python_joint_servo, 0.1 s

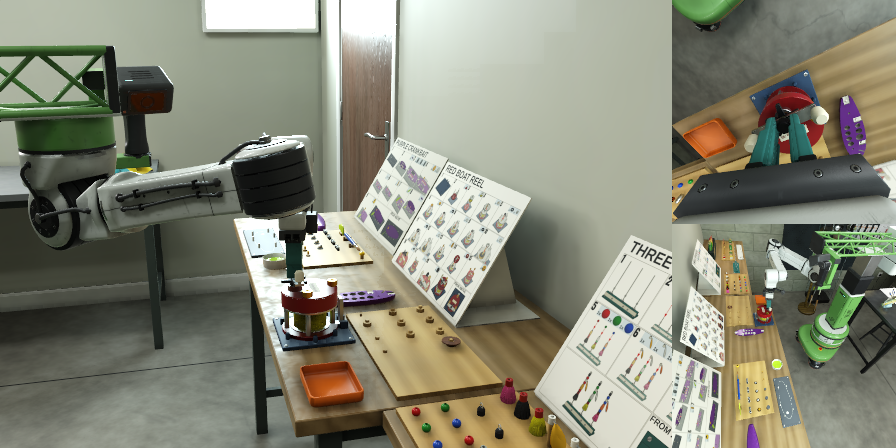R joints 51 102 -86 137 101 -84 108, 709 64 138, 0 0 -100, 36 93 0, 18. Torso joints 313. Base. Camera 373 -1069 564, 34 90 -27, 94 -35 -1
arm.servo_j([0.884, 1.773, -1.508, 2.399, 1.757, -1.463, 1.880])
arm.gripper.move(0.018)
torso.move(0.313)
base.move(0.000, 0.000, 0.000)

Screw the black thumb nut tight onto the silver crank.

arm.servo_j([0.883, 1.773, -1.506, 2.399, 1.759, -1.464, 1.876])
arm.gripper.move(0.033)
